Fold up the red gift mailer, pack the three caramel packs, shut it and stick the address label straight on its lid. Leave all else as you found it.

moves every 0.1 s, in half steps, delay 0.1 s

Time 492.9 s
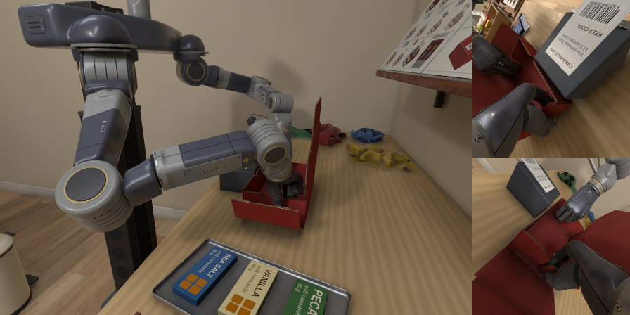C520 R528586391520598494527501596000t519537625i522550624m506547621r490543556l478542551e443549342 L534587448526595519533473591005t515462622i523442624m506443623r489453561l478458551e521524537

L497508502501500502500
L497500502499500503500t504474487i498511495m499509495r500501499
L497496502495500503500
L498492504489500504500
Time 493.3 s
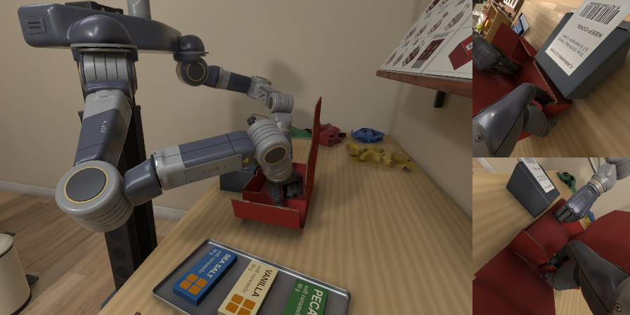C520 R528586391520598494527501596000t519537625i522550624m506547621r490543556l478542551e443549342 L534587448525595519533474591005t515462622i523443623m506443622r489453561l478458551e521525536

L499490503490500503500
L501494502494498501500t504473487m500508497
Rt498531485i499492496 Li498510496m500507497r500501499
L498496501
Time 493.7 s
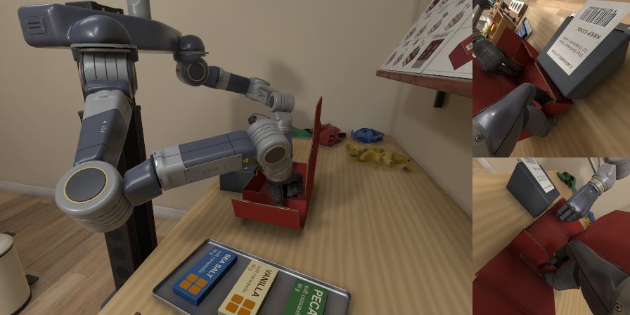C520 R528585391520598494527501596000t519537625i522550624m506548622r490543556l478542551e443549342 L534587448524596515534478591005t515463622i523444623m506444622r489453561l478458551e520526539

hold
Ri499493497 L500498504489500504500t503479491i499506498m500504498
L501500506477500509500t502484494i500504499m500502499
L502502508469498511500t502487496i500502500m500499500
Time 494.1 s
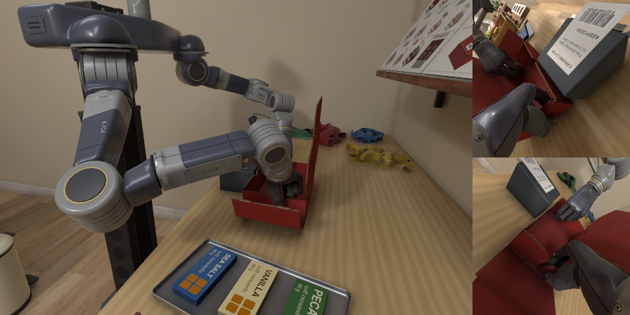C520 R528585391520598494527500596000t519537625i523550624m506548622r490543556l478542551e443549342 L534587448522597510535482592005t515464622i522444623m506444622r489452562l478458551e519527540

L503504510469498511500t502489496i501500500m500498501e454542536
Ri499494498 L505508509476498510500t502488496i500498500m500496501
L505514509482498508500t502488496i500497501m500498501
L506518510488496507500t501487496i500497501
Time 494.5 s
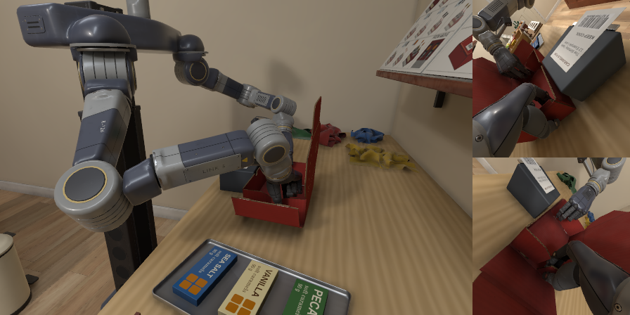C520 R528585391520598494527500596000t519537625i523550624m506548622r490543556l478542551e443549342 L534587448517598493536500593014t515471624i523443623m506442623r489451563l478458551e511534546

L504522511t501488497i500500501
Ri499496498 Li500501499m500499500
L505524513i500501499
Lt501488497
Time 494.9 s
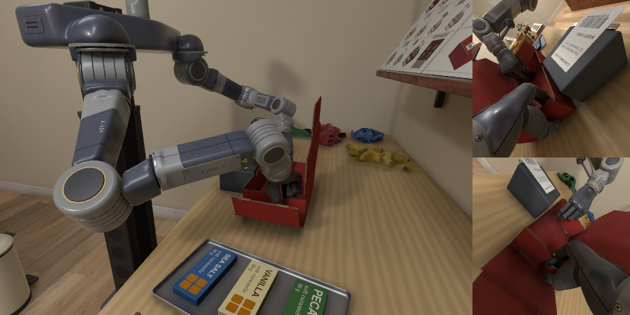C520 R527585391520598494527500596000t519537625i524550624m506548622r490543556l478542551e443549342 L534587447516598491536503593016t515473624i523442624m506441623r489451563l478457550e510536547

hold
R502502499
hold
Lt501488498
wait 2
Rt498531486m498478484
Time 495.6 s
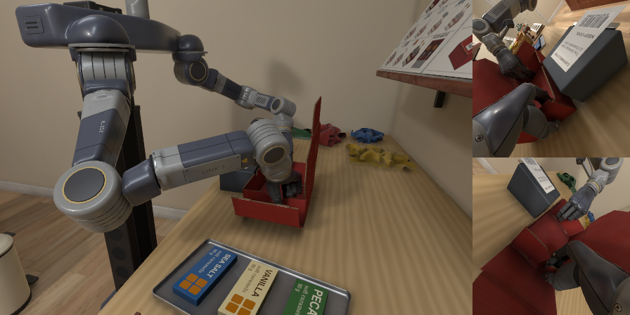C520 R527585391520598494527500596000t519538625i524550624m506549622r490543556l478542551e444549342 L534587447517598491536502593017t515473624i523442623m506440623r489452562l478457550e510536547

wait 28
Rt499531485m498479484
hold
hold
hold
hold
hold
hold
hold
hold
hold
hold
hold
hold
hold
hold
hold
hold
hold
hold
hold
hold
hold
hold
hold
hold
Rt500530486i498495498m498479485
hold
hold
Ri499493497
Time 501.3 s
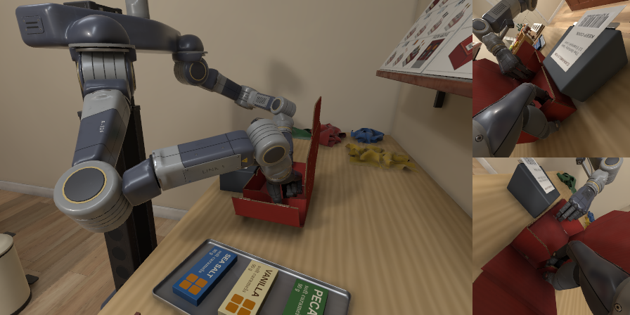C520 R528585391520598494527500596000t519538625i524550624m506549622r490543556l478542551e444549342 L534587447517598491536503593017t515473625i523442623m506440623r489452562l478457550e510536547

hold
hold
Ri498495498
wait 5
L505512516502498503500t501484496i500501500m500501500r500503499
Ri498494497 L504504519507498500500t503473491i499506498m499506498r501503499l501501502
L502500515509496499500t504464484i498512496m499511495
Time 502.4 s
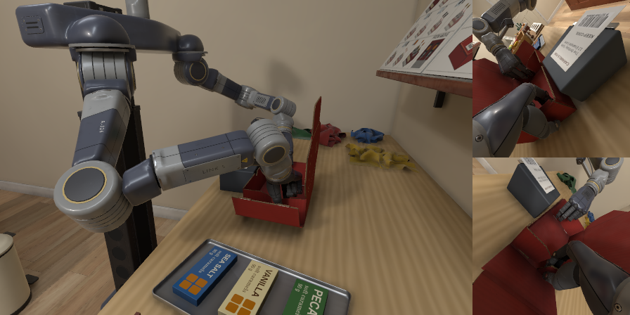C520 R528585391520598494527500596000t519538625i523551624m506549622r490543556l478542551e444549342 L534587448517598493536500593016t515472625i523442623m506440623r489452562l478457550e510535547

L501496509511496498500t504465484l501501501
L498496504509496499500t504465484i499510496m500508496
Ri499493497 L497496502504498500500r500502498
Li499510496
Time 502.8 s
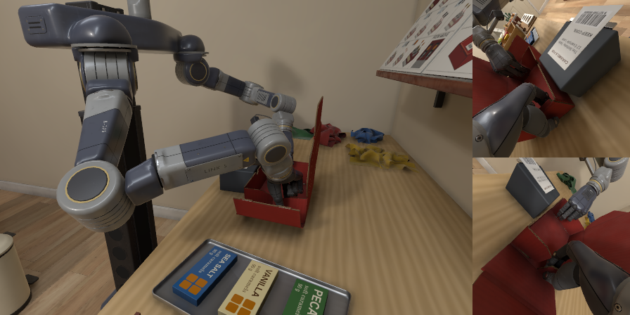C520 R528585392520598494526500596000t518538625i523551624m506549622r490543556l478542551e444549342 L535586450520598503535489593004t516466623i522447622m506447621r489452563l478458551e514530545

Lm499507497
hold
hold
hold
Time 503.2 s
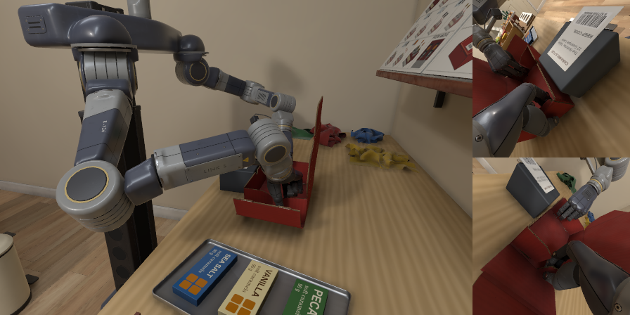C520 R528585392520598494527500596000t518538625i523550624m506549622r490543556l478542551e443549342 L535586450521598504536488593004t516465624i523447623m505447621r489452563l478459551e515530544

L500502504487498505500
L501506506477498509500e466534525
L502508508476496510500
L505512509478496510500i498507497m501504498
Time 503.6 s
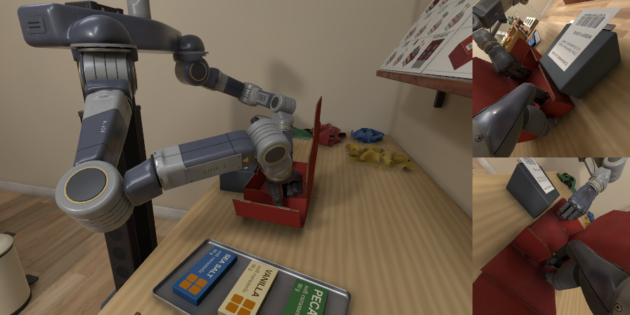C520 R528585392520598494527500596000t518538625i523550624m506549622r490543556l478542551e443549342 L534587449518598498536495593004t515467624i523448622m505449621r489452563l478458551e512533546

L505516509483496510500t504464483i498506497
L505520509486496508500i498507496m500505497l500501500
L505524509489494509500
Li499507497
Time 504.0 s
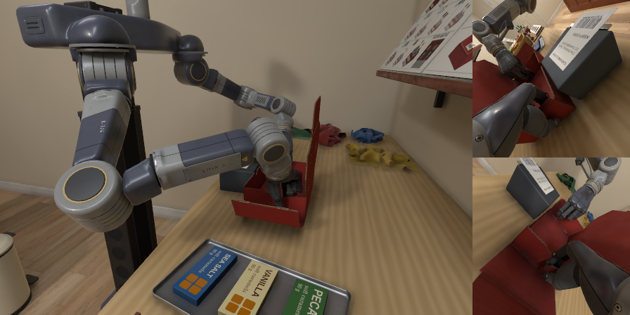C520 R528585392521598494527500596000t518538625i523550624m506550622r490543556l478542551e444549342 L534587449517598490537503593006t515470624i522449622m506450620r489451563l478457551e509536548

L506524510m500504498
hold
hold
R502506499 L506514510488494512500
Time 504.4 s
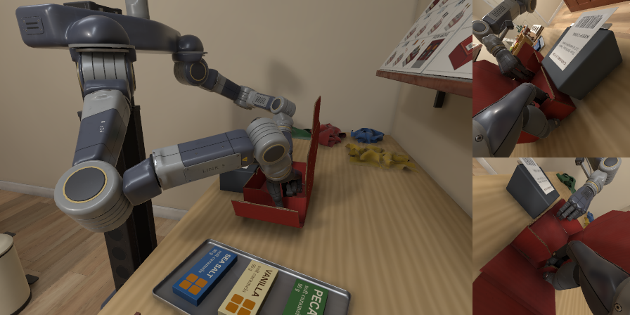C520 R528585392521598494527500596000t518538625i523550624m506550622r490543556l478542551e444549342 L534587449517598490537503593005t515470624i522450622m506450620r489450563l478457550e509536548

R503504505 L504504511485494511500
R505502509 L505500513479494512500
R504500511 L504496511476494514500
R500500507 L502498508477494511500i499506497
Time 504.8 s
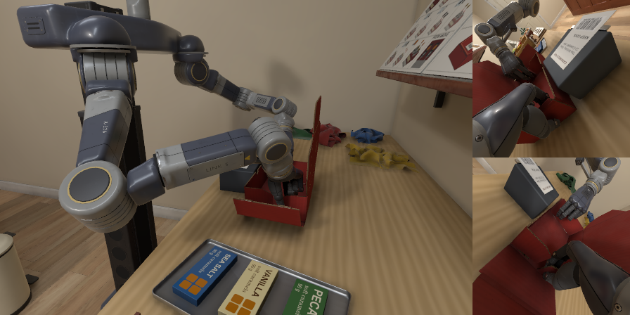C520 R529585393520598494527501596000t518538625i523550624m506549622r490543556l478542551e445549342 L535586450514598486537508593006t515471625i522450622m506450620r489450564l478457551e507538549

L500502504480494509500i499505497
L499508503t505460482e477522504
L501514502m500503498
L499520503i499504498
